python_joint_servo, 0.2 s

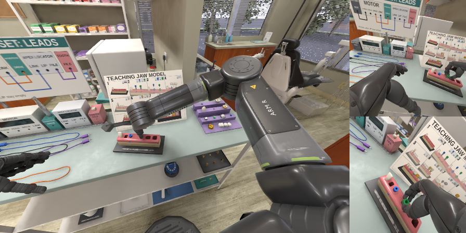R joints 108 19 -111 108 61 -70 95, 477 -8 82, 0 0 -100, 100 5 0, 11, tips 15 34 124, 24 60 125, 6 60 125, -10 42 58, -22 41 53. L joints 85 104 -81 141 80 -35 74, 356 267 172, 18 -68 -71, -97 -26 0, 96, tips 15 12 123, 21 -106 124, 4 -106 125, -13 -107 122, -28 -104 102. Torso joints 292. Base. Head -21 39. Camera 90 -28 511, 70 -27 -66, -35 -94 2
right.servo_j([1.892, 0.339, -1.936, 1.891, 1.065, -1.213, 1.664])
right.gripper.move(0.011)
right.move_thumb(0.015, 0.034, 0.124)
right.move_index(0.024, 0.060, 0.125)
right.move_middle(0.006, 0.060, 0.125)
right.move_ring(-0.010, 0.042, 0.058)
right.move_little(-0.022, 0.041, 0.053)
left.servo_j([1.477, 1.818, -1.421, 2.453, 1.394, -0.603, 1.288])
left.gripper.move(0.096)
left.move_thumb(0.015, 0.012, 0.123)
left.move_index(0.021, -0.106, 0.124)
left.move_middle(0.004, -0.106, 0.125)
left.move_ring(-0.013, -0.107, 0.122)
left.move_little(-0.028, -0.104, 0.102)
torso.move(0.292)
base.move(0.000, 0.000, 0.000)
head.move(-0.359, 0.688)

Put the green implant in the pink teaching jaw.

right.servo_j([1.874, 0.185, -1.917, 1.766, 1.187, -1.513, 2.068])
right.gripper.move(0.000)
right.move_thumb(0.016, 0.040, 0.122)
right.move_index(0.023, 0.055, 0.124)
right.move_middle(0.006, 0.057, 0.123)
right.move_ring(-0.010, 0.043, 0.057)
right.move_little(-0.022, 0.042, 0.053)
left.servo_j([1.474, 1.815, -1.427, 2.454, 1.381, -0.599, 1.296])
torso.move(0.295)
